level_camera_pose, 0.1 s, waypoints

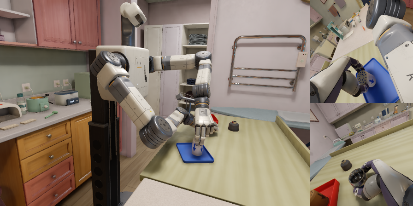R 335 367 981, 56 50 66, 76 0 -65, 48, tips 16 15 124, 24 78 125, 7 78 125, -10 42 56, -22 42 51. L 197 330 715, 0 100 0, 7 0 100, 38, tips 15 -19 124, 24 -72 125, 6 -72 125, -10 -40 63, -21 -39 57. Base. Camera 1281, 1 23 97, 100 -3 0
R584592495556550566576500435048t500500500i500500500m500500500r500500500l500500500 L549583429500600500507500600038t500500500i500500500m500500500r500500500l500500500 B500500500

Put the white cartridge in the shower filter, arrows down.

R584592495556550565576500435034t504546483i498473493m499477492r500499500l501499500 L549563429500600500489500599024t503472493i499514497m499514496r500499495l500499496
